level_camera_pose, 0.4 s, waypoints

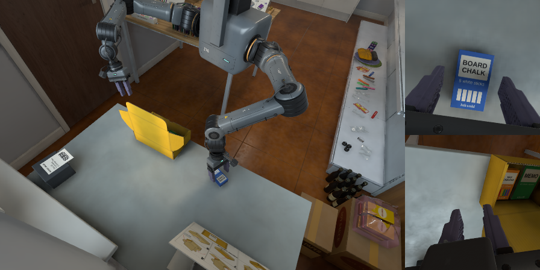R -347 745 834, 24 93 -29, 95 -28 -14, 30. L 135 892 464, 17 96 -22, -79 0 -62, 76. Base. Camera 1705, 5 79 61, 100 -6 0
R413686459524593471595472486030 L534723366517596478421500438076 B500500500

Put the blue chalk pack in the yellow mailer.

L534729366517596478421500438076 B500501500
